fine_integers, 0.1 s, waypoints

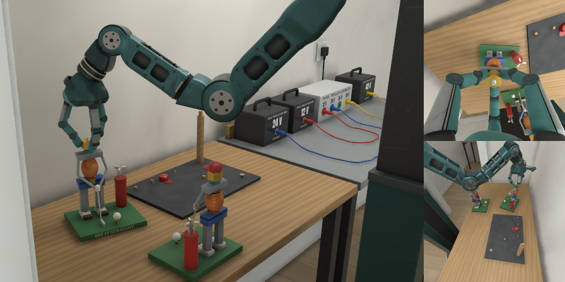R 533 269 199, 0 1 -100, -73 -69 0, 25, tips 0 -21 151, 17 10 152, -18 10 152. Camera -383 936 606, 60 -72 -34, -77 -64 2
53290,26872,19936,-28803,12388,93,2467,0,-2142,15142,1696,979,15167,-1810,1045,15202

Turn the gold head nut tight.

53369,26888,19962,-28628,12801,36,2711,0,-2342,15142,1796,1079,15167,-1910,1145,15202
